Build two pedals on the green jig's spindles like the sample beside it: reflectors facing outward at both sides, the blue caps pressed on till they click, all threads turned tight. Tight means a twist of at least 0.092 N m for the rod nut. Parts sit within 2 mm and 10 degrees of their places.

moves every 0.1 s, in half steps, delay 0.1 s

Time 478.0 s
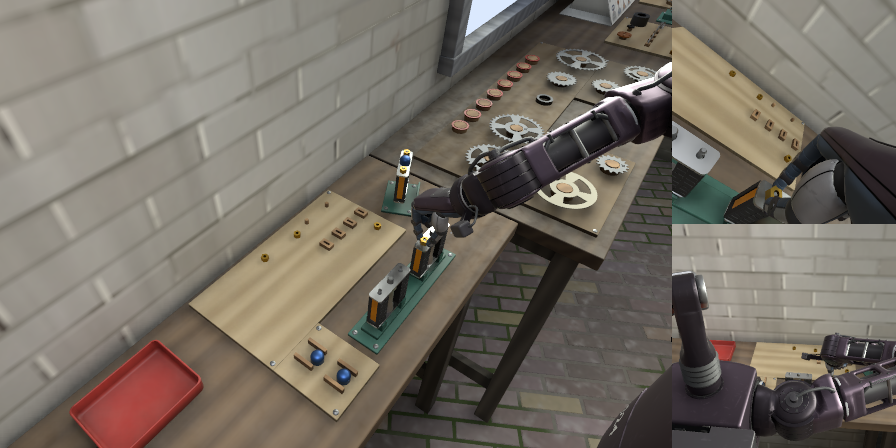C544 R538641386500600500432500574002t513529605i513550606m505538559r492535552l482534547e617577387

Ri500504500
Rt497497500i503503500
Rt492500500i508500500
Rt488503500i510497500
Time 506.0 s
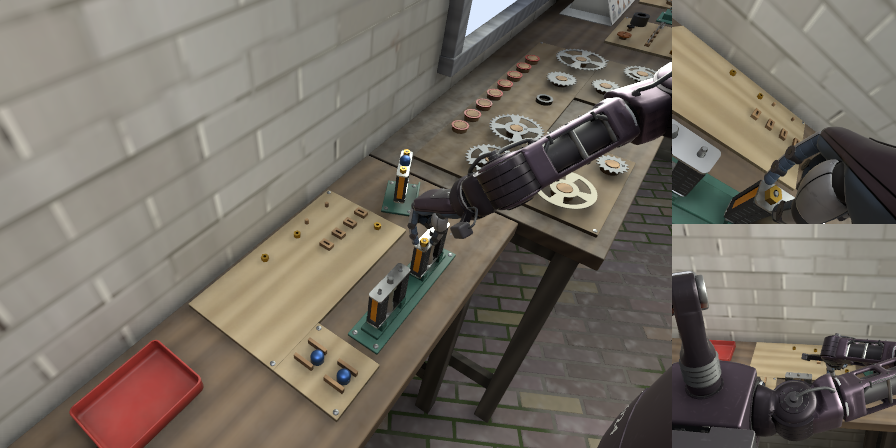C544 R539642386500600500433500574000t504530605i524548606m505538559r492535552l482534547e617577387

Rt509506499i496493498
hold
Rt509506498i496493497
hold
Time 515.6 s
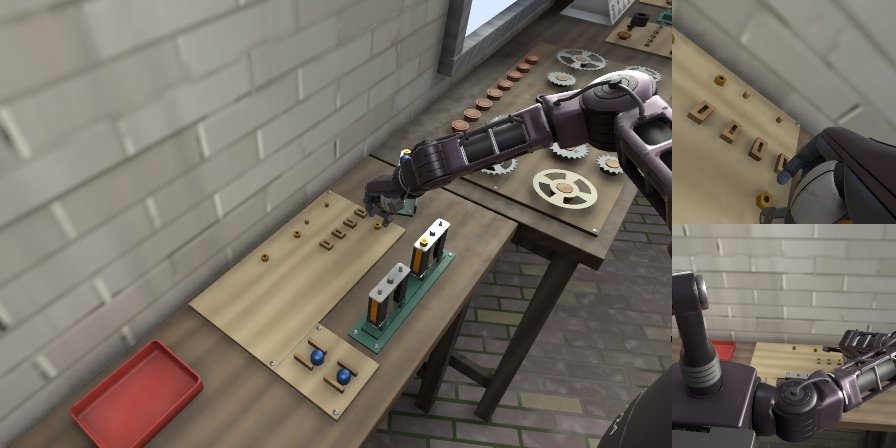C544 R522659417500600500434500575014t512521605i513558606m505537562r492534556l482533550e597584390

R500504498
R500512498
R500520498
R501522498
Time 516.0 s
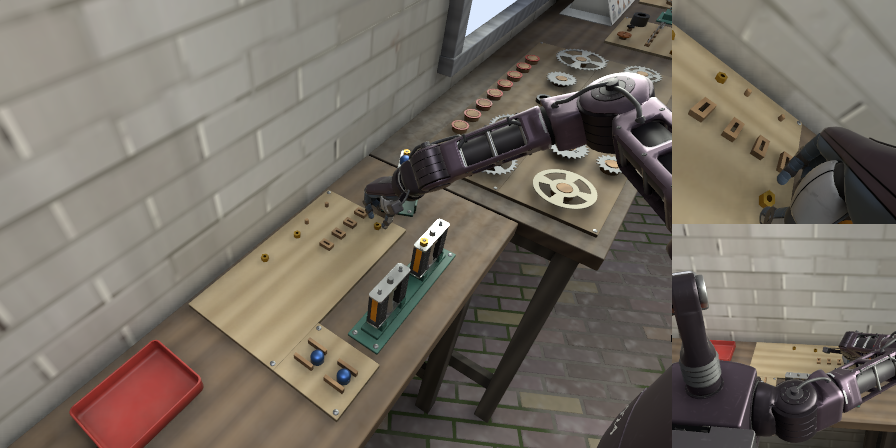C544 R522661417500600500434500575014t512521605i513558606m505537562r492534556l482533550e597585390

R501516498
hold
hold
Rt500506500i500495500
hold
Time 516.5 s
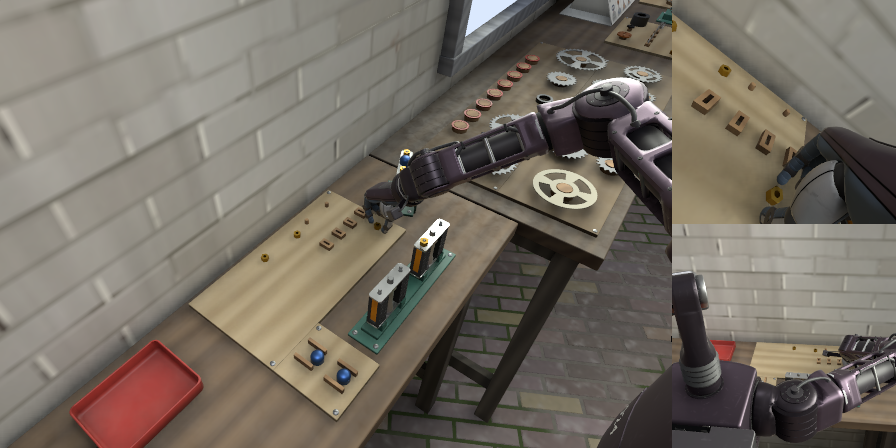C544 R522664417500600500434500575014t512521605i513558605m505537562r492534556l482533550e596586390

Ri500494500
Rt500505500i500494500
Rt500505500i501494500
Rt500505500i501493500
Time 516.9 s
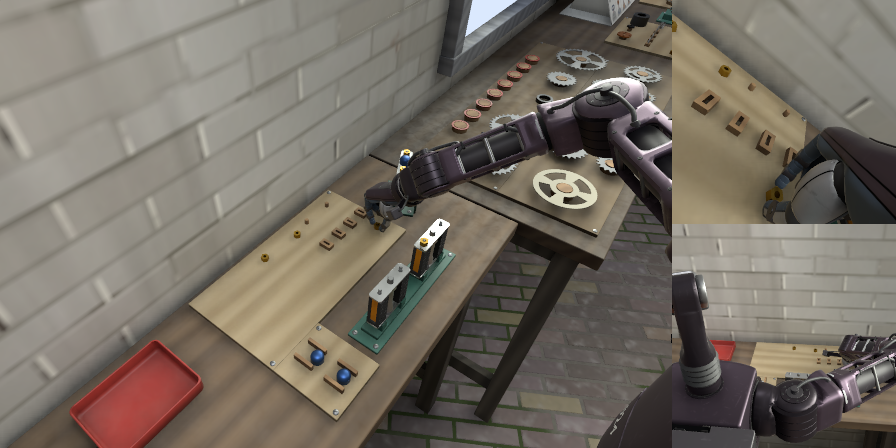C544 R522664417500600500434500575005t512527605i513552606m505537562r492534556l482533550e596586390

Rt501503499i501495499
Rt501507497i502491496m500500499r500500498l500500498
Rt501510496i502489495m500500497l501500498
Ri501490496r500500497
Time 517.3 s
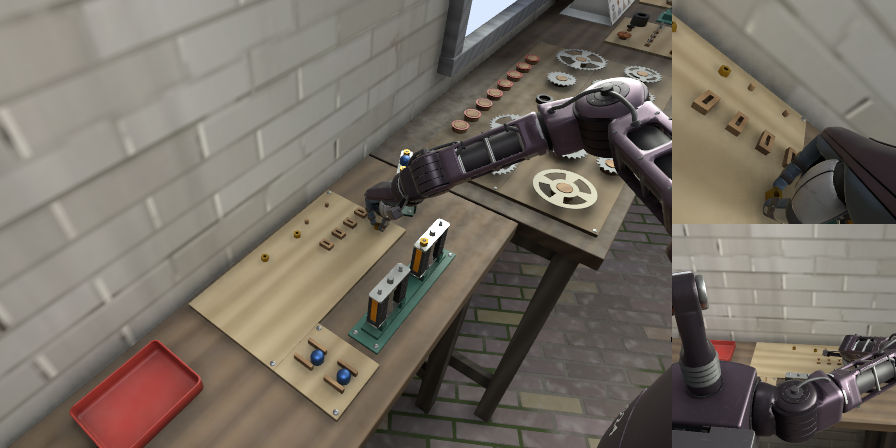C544 R522664417500600500434500575003t513528605i513550606m505537562r492534555l482533550e596586390

Rt501511497i501490497m500500497l501501498
Rm500500497r500500498l501500498
Rr500500498
Rm500500497r500500498l500500498
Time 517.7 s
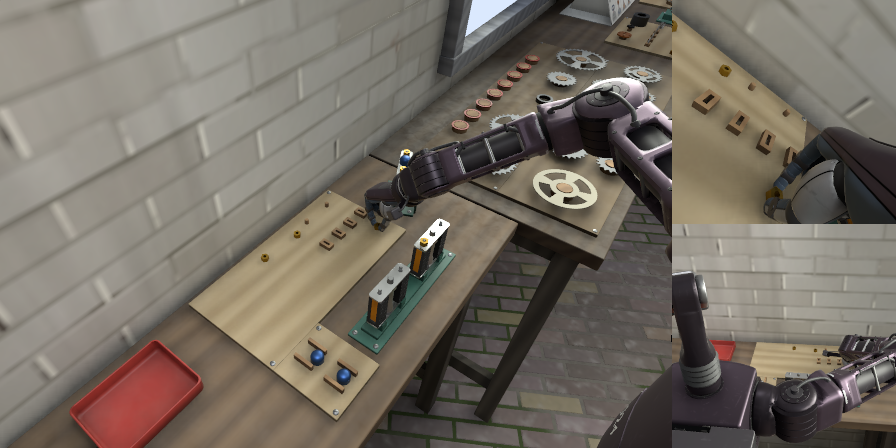C544 R522664417500600500434500575002t513529605i513549606m506537558r492534553l483533547e596586390

R501484496
R504454493m500500498r500500498l500500498
R520426480500498500500m500500498r500500498l500500498
R546414461500494500500
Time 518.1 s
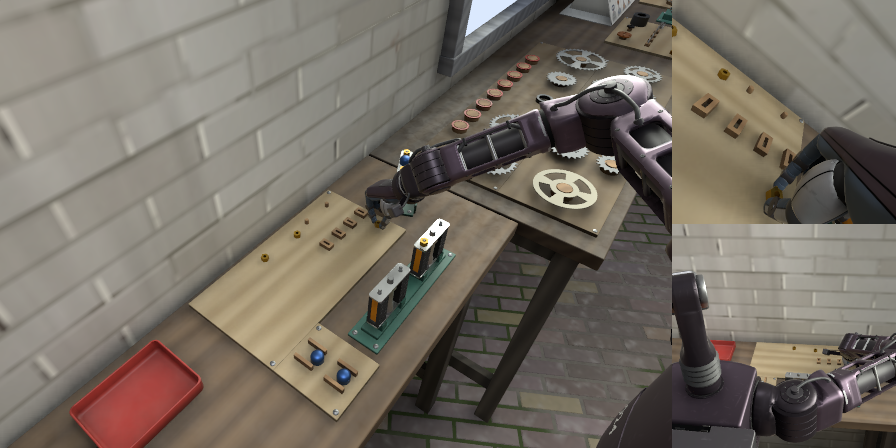C544 R523658417500600500434500575002t513529605i513550606m506537555r492533550l482533545e600583390

R566412444500492500500
R575410437500492500500m500501498r500501499l500501499e607476481
R576414435500492500500e605482473
R576422435500492498500
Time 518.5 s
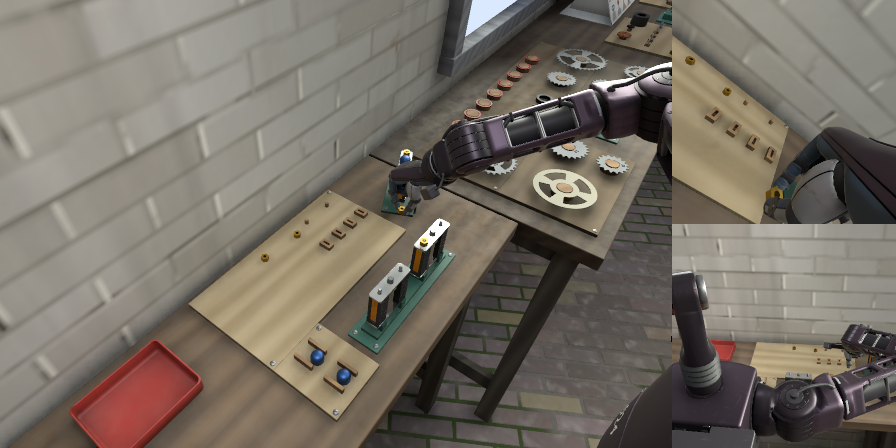C544 R536641407500600501431499572002t513529605i513550606m506538553r492534549l482534544e620578386

R564456442498492499500
R544504462498494499500r500501499l500501499
R520534480
R506526492
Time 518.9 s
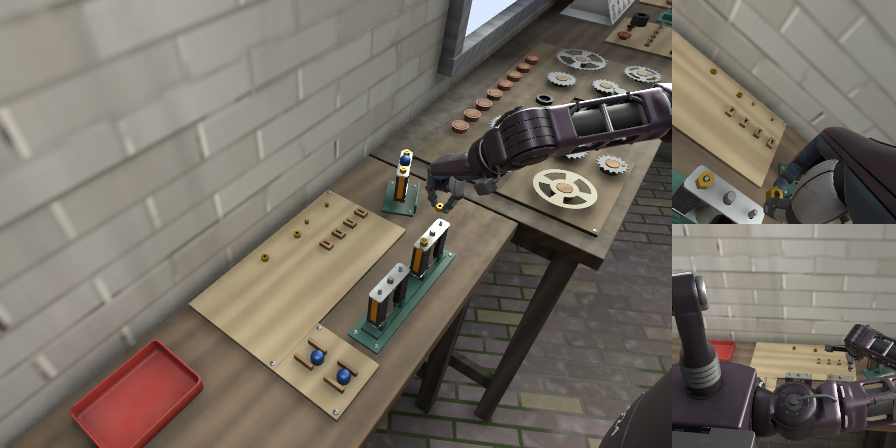C544 R546634397499600500428499569003t513529605i513550606m506538552r492534548l482534543e631580382

hold
R500500498r499501499
hold
hold
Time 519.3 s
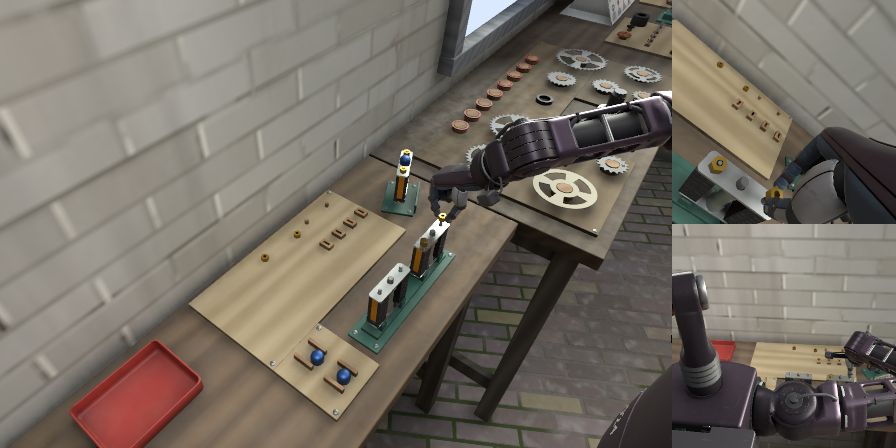C544 R547638397500600500427500569003t513529605i513550606m506538552r492536547l482535542e631581382

hold
R498500499
R496500499
hold
R498498499
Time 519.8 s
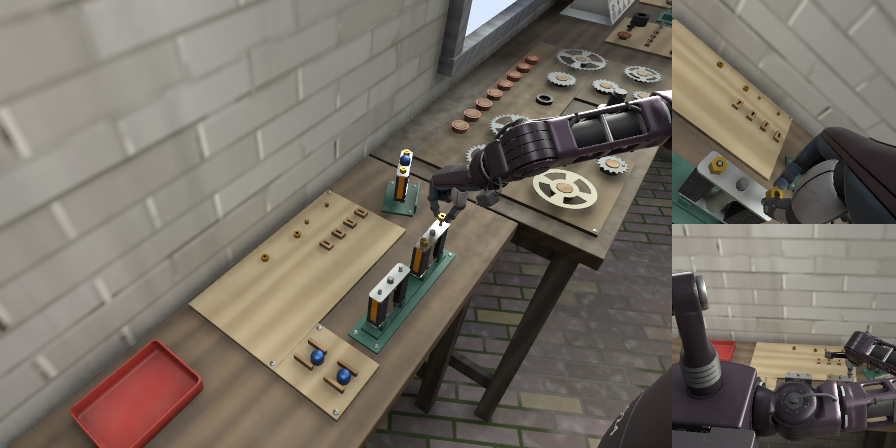C544 R547638397500600500427500569003t513529605i513550606m506538552r491536547l482535542e631581382

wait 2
R500500498
R501502498
R501506498
R501508498502500501500
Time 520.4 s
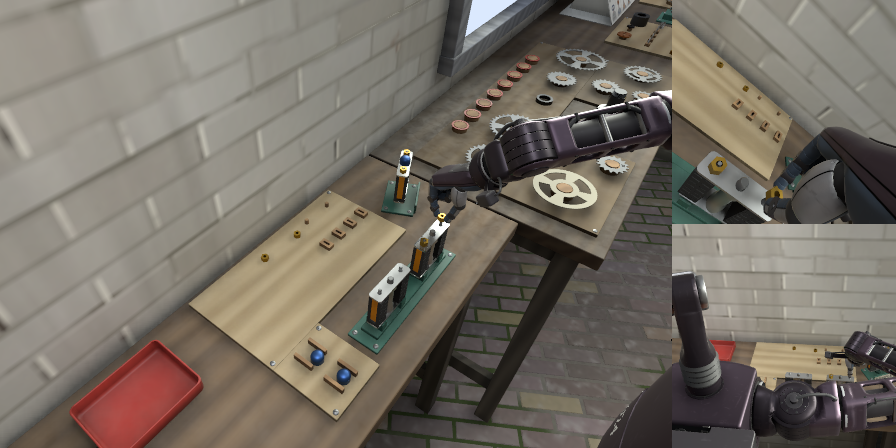C544 R547638397500600500427500569003t513529605i513550606m506538552r491536547l482535542e631581382

R500512498
R500512498
R500510498
hold
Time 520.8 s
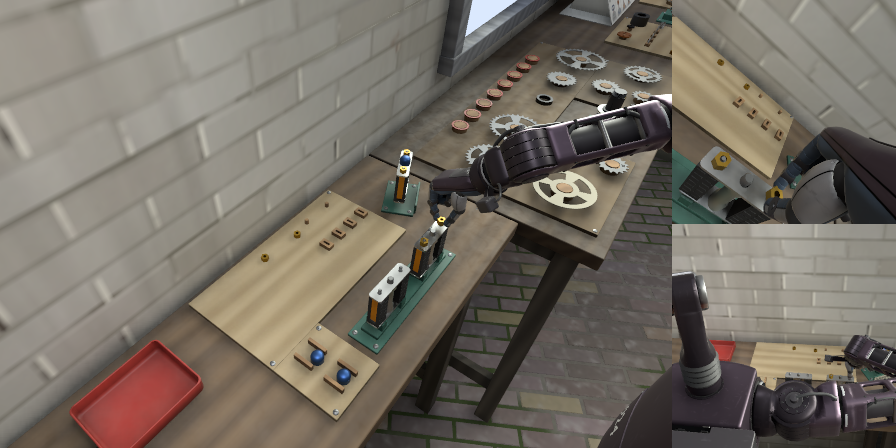C544 R547640397499600501427499569003t513529605i513550606m506538552r491536547l482535542e631582382

R500502498
hold
hold
R500500498
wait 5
Rt501508498i501492498m500500501r500500501
Rt500498500i500502500l500500501
Rt500495500i501505500m500500502r500499502l500499502
Rt497496500i503504500m500500502
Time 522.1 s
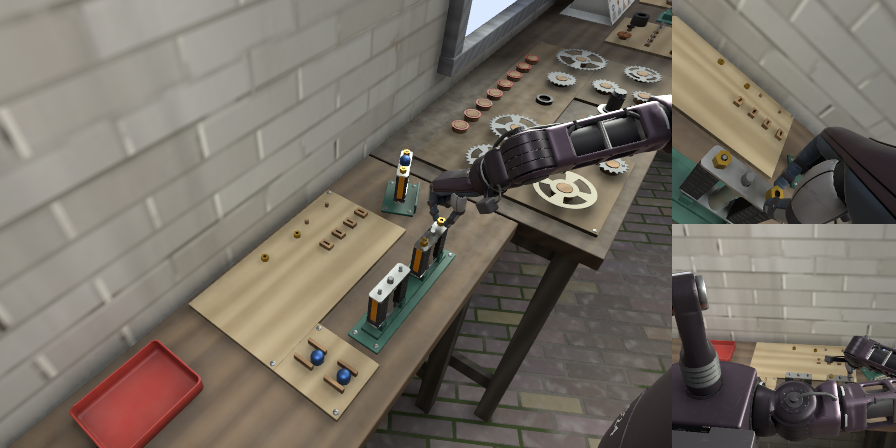C544 R547641397499600501427499569004t513528605i513551606m506538553r491536547l481535543e631582382

Rt493499500i507501500m500500502r500499502
Rt490503500i509497500m500500502l501500501
Rt491505500i508495500l501500501
Rt497507500i503494500r500500501
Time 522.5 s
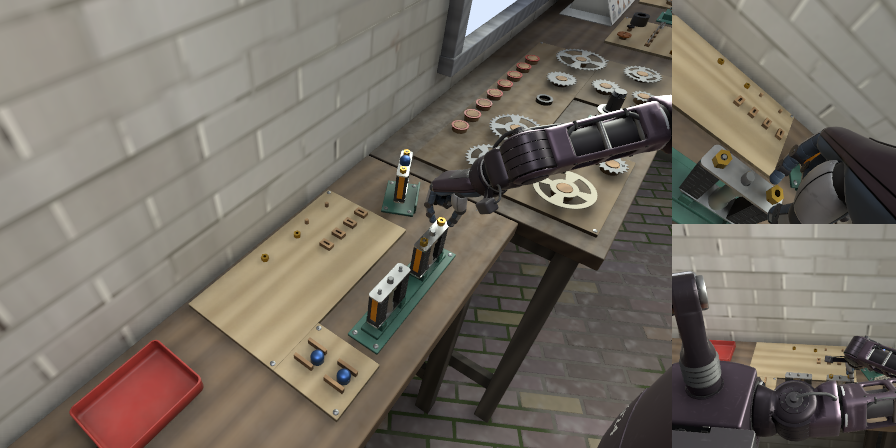C544 R547641397499600501427499569006t504527605i521552606m506538556r491534550l482534545e631582382

Rt504509499i498491498m500500501l500500501
Rt508510499i494489497r500500501
Rt509506499
Ri497494498
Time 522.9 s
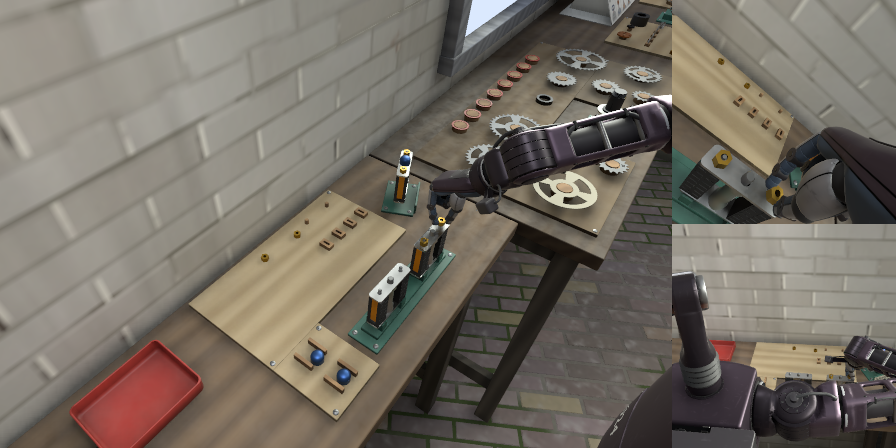C544 R547641397499600501427499569000t505532605i520547606m506538557r491534551l482534546e631582382

Rt509506499i498493498m500500501
Rt508507498i497493497l501500501
Rt508508497r500500501
Rt508508497i496492496
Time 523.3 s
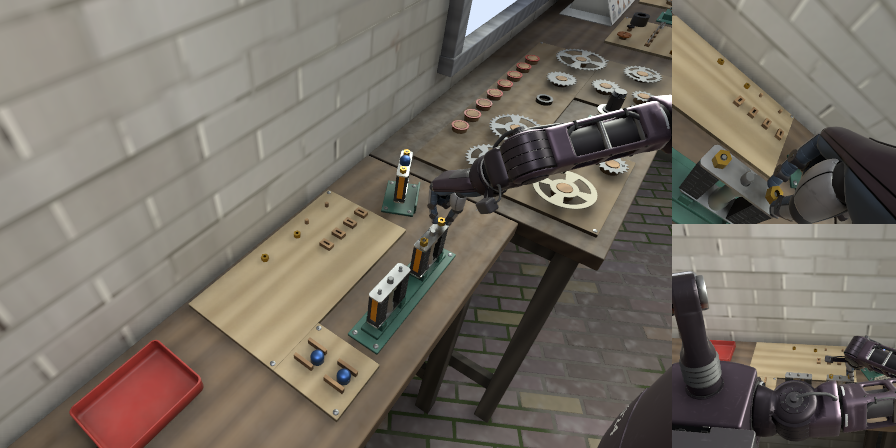C544 R547641397499600501427499569000t507531605i518548606m506538558r491534551l482534546e631582382

Rt508509497
Ri498490497
Rt507511497i499490497
Rt503500500i498500500
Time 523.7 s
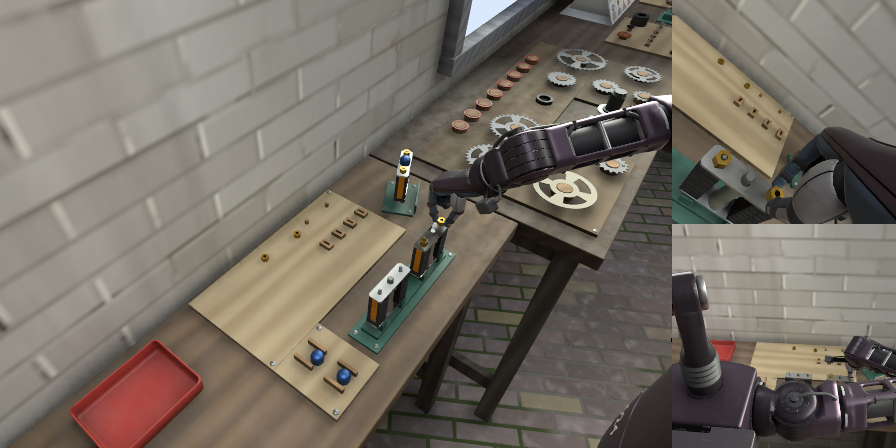C544 R547641397499600501427499569002t511529605i514550606m506538558r491535552l482534547e631582382

Rt502497499i499503499
Rt501496499i499504499
Rt499497499i501503499
Rt495498500i505502500
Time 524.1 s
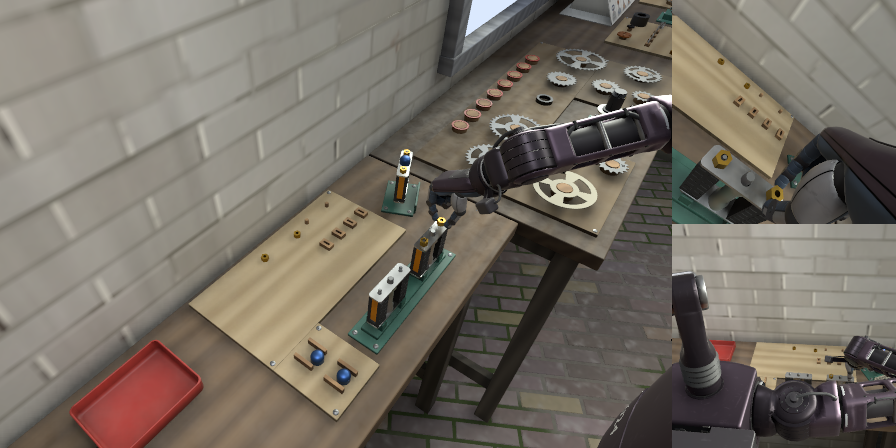C544 R547641397499600501427499569008t513526604i513553605m506538558r491535552l482534547e631582382

Rt491502500i509498500
Rt490505500i510496500
Rt494506500i506494500
Rt500508500i500493499
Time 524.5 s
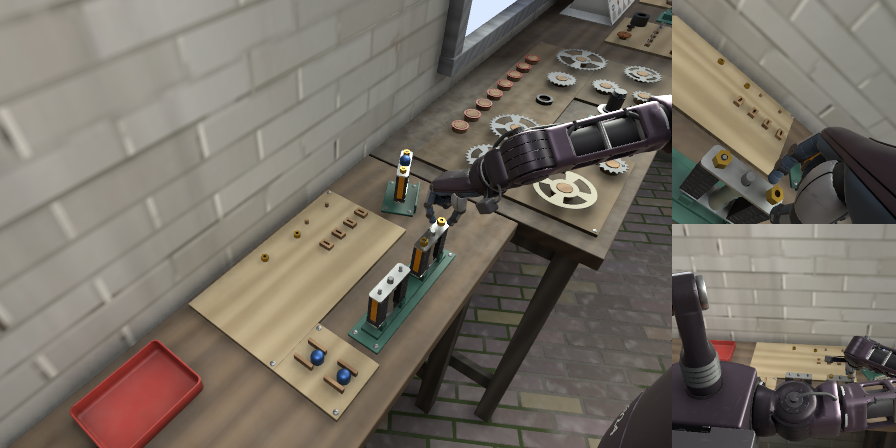C544 R547641397499600501427499569004t503528604i523551605m506538558r491535552l482534547e631582382

Rt506510499i495490498
Rt508510498i494489497
Rt509506499i496493498
Ri497494498
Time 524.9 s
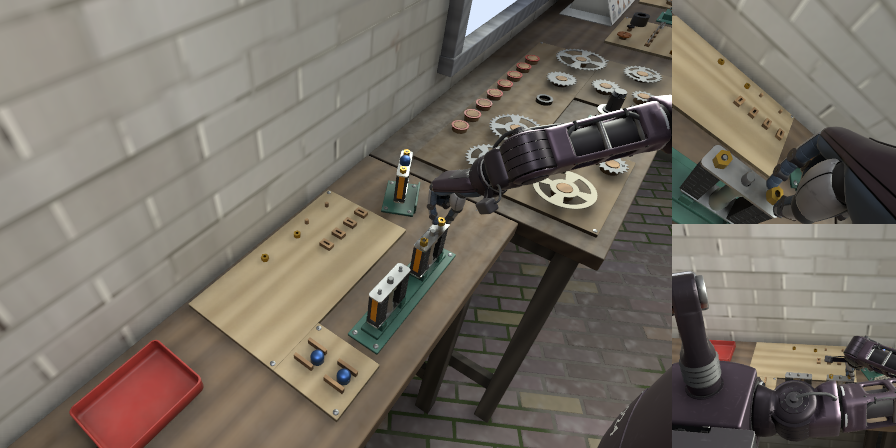C544 R547641397499600501427499569000t504533604i520546606m506538558r491535552l482534547e631582382

Rt509506499
Rt508507498i497493497
Rt508508497
Rt508509497i497491497
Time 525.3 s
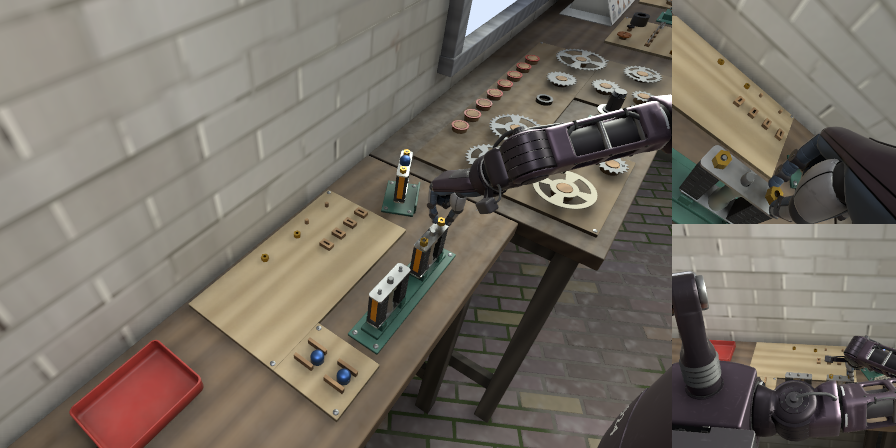C544 R547641397499600501427499569000t507530605i518548606m506538558r491535552l482534547e631582382

Rt508510497
hold
Rt506511496i499490496
Rt503498499i498501499
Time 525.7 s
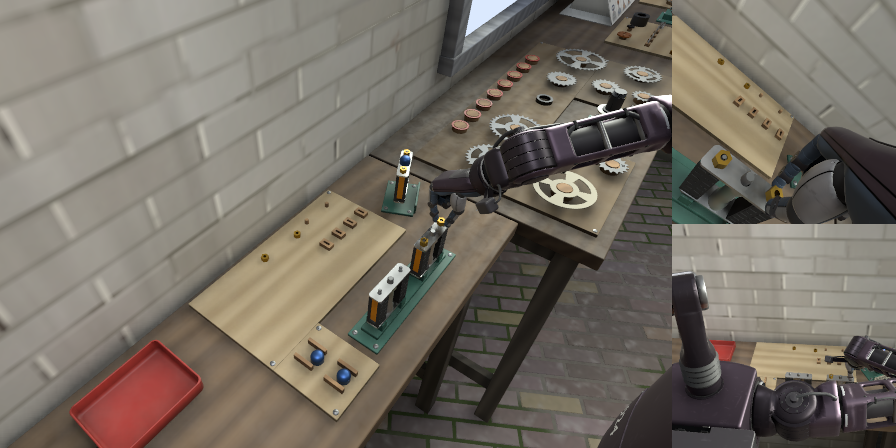C544 R547641397499600501427499569002t512529605i514550606m506538558r491535552l482534547e631582382

Rt502495499i498504499
Ri500504500
Rt496498500i503503500
Rt492501500i508500500
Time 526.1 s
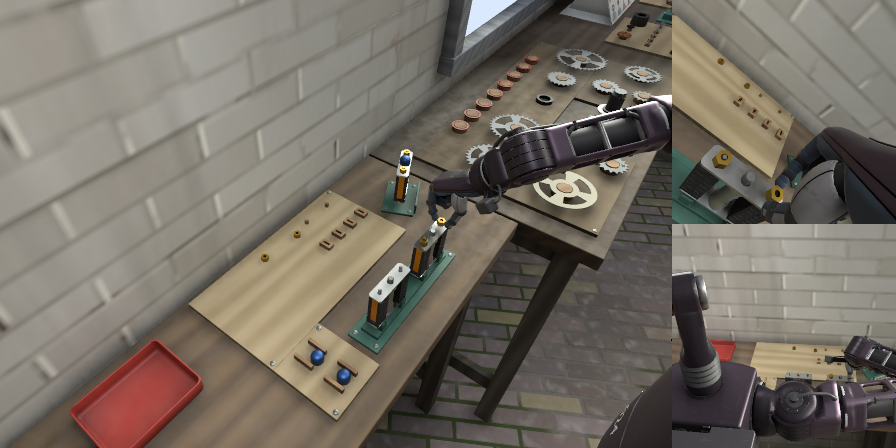C544 R547641397499600501427499569008t513525604i513553606m506538558r491535552l482534547e631582382

Rt489504500i510496500
Rt492506500i508495500
Rt498507500i502493499
Rt505509499i497491498
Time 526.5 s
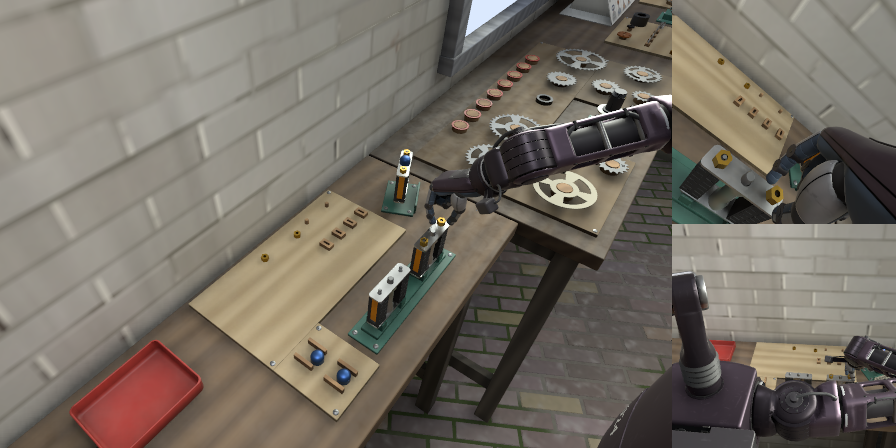C544 R547641397499600501427499569001t502530604i524549606m506538558r491535552l482534547e631582382

Rt508510499i495489497
Rt509506499i496493498
hold
Ri497494498
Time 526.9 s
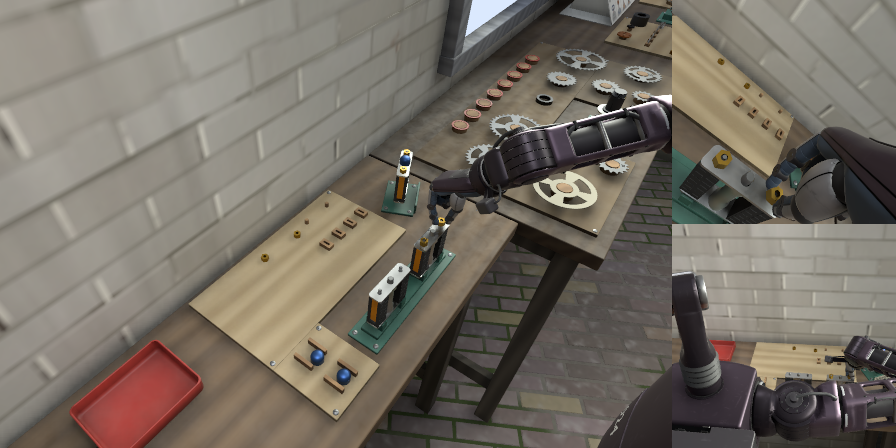C544 R547641397499600501427499569000t505532605i521546606m506538558r491535552l482534547e631582382

Rt508507498i496493497
Rt508508498
Rt509508497i497492496
Ri497491497
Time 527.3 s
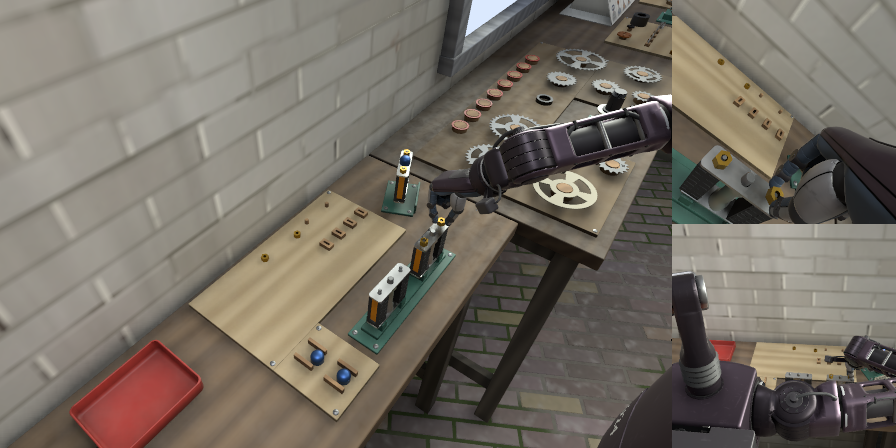C544 R547641397499600501427499569001t508530605i517549606m506538558r491535552l482534547e631582382

Rt508510497
hold
Rt503500500i499500500
Rt502497500i499503500
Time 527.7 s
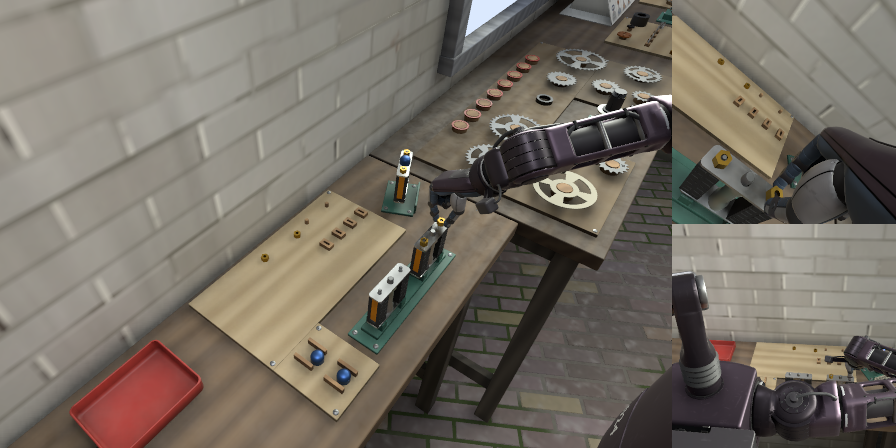C544 R547641397499600501427499569003t512529605i513550606m506538558r491535552l482534547e631582382

Rt501496499i499504499
Rt498497499i501503499
Rt493499500i506501500
Rt490502500i510498500
